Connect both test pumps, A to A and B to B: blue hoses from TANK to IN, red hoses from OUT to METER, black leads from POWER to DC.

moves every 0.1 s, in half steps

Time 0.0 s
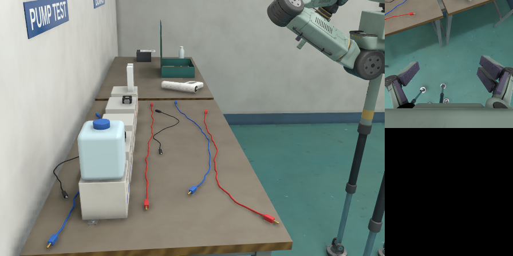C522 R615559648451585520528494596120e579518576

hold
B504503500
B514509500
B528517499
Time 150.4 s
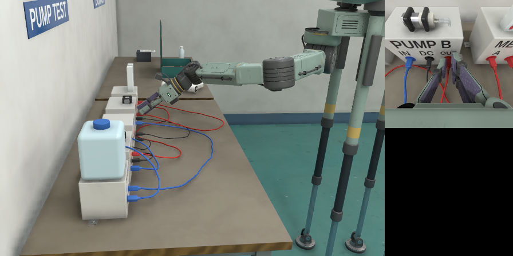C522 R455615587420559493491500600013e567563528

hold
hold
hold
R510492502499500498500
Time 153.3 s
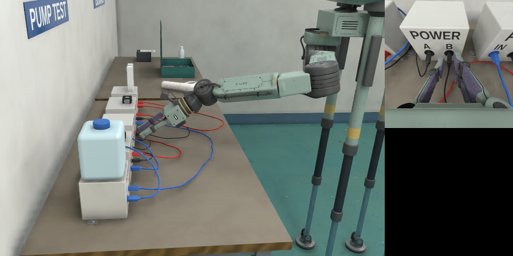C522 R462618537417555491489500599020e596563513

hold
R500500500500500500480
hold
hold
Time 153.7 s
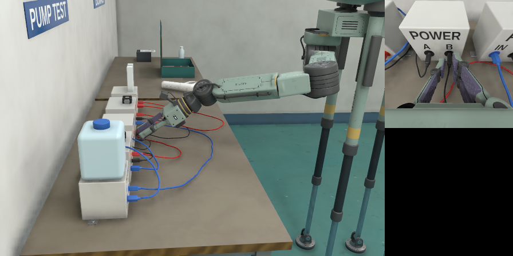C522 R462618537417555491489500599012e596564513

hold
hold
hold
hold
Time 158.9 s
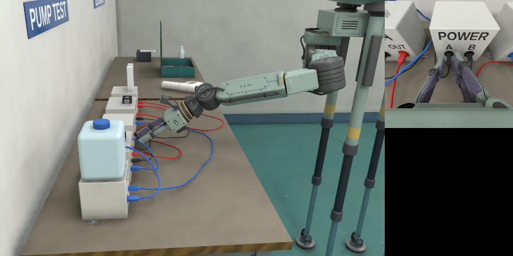C522 R463618525417555492490500599020e599560513

R500500500
hold
hold
hold
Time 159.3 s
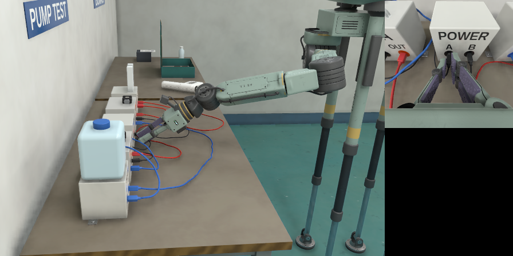C522 R463618525417555492490500600010e599560513

hold
hold
hold
hold
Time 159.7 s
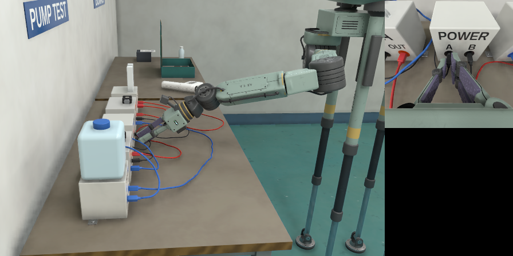C522 R463618525417555492490500600009e599560513

hold
R491500500
R485500500
R476500500e473490508
R473500499500500500500e471490509
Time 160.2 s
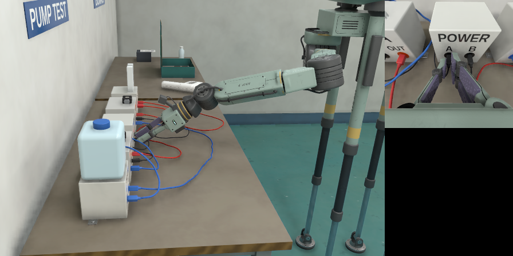C522 R462618525418556492490500599009e597559513

R478500499
R480500500
R491500500500502500500
R502500499499500498500
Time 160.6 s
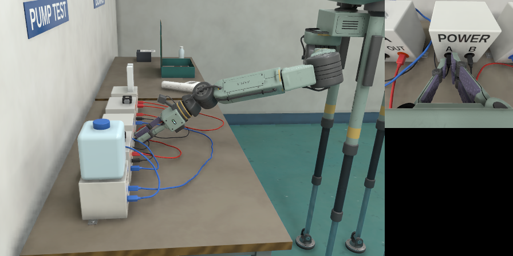C522 R462618525418557492490499599009e597557513

R504500498
hold
hold
R502500499500500500510
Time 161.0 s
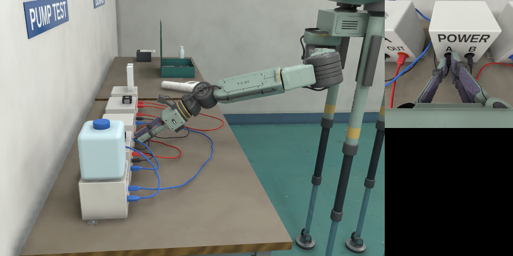C522 R462618525418557492490500599009e597557513

hold
hold
hold
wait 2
R505494502
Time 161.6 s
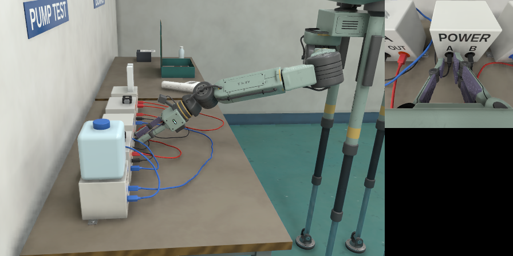C522 R462618525418557491489500599019e597557513

R516486501
R532472503
R548456504
R560442506500500500540e560442497
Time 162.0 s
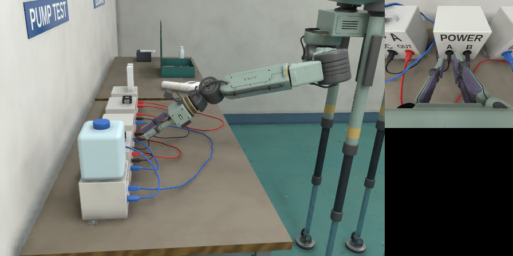C522 R468613526418557491489500599020e603553512

R569436506500500500540
R568438509500500500540
R567438507501500497540
R555448506501500497540
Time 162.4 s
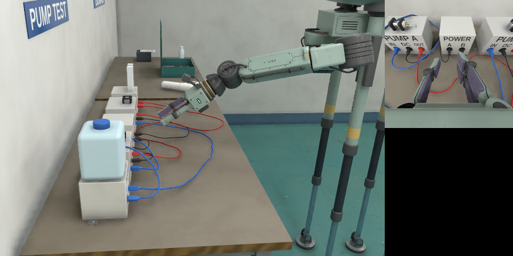C522 R482600527419557491489500599042e617541513

R537464505500502500540
R521480503500502500540e526488504
R509492500500500500540
R503496501500500500540
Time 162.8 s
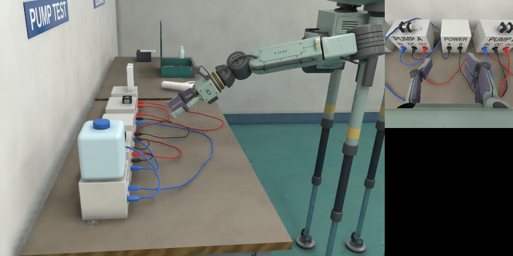C522 R488595528419558491490500599077e623537514

R500500500500500500540
R499500498500500500534
hold
hold
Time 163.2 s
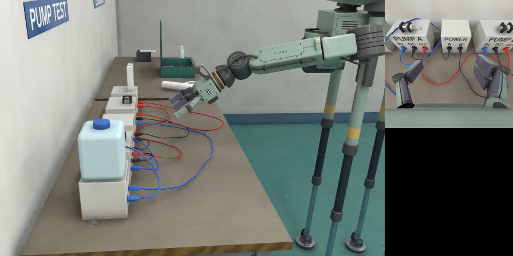C522 R488595527419558491490500599112e623537514

hold
hold
hold
hold
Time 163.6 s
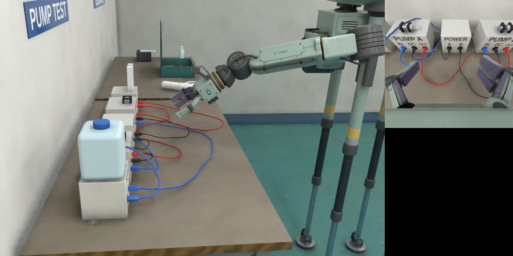C522 R488595527419558491490500599120e623537514

hold
hold
hold
hold
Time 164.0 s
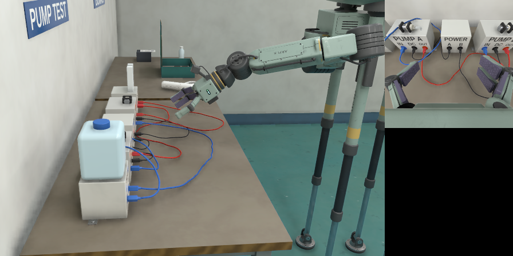C522 R488595527419558491490500599120e623537514

done
